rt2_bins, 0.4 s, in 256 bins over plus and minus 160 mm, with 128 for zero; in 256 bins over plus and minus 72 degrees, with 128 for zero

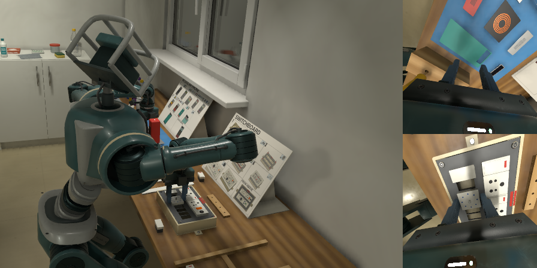R 271 -29 58, 0 -1 -100, 100 0 0, 48. L 299 457 118, 0 0 -100, 91 41 0, 48. Base. Camera -194 -1115 814, 41 83 -38, 91 -41 9

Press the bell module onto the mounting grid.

0 128 128 134 128 128 128 144 128 128 128 128 128 128 144 128 128 128
